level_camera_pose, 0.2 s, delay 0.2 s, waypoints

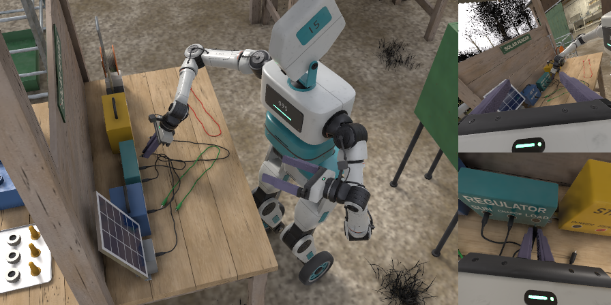R -347 1536 1345, -57 81 -15, -26 0 97, 12. L 143 1168 960, -85 11 52, 52 32 79, 128. Base. Camera 1592, 0 75 66, 100 0 0
R413884586443581485474500597012 L536792490415511552552532579128 B500500500

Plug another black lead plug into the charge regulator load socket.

R411884586443581486476500597000
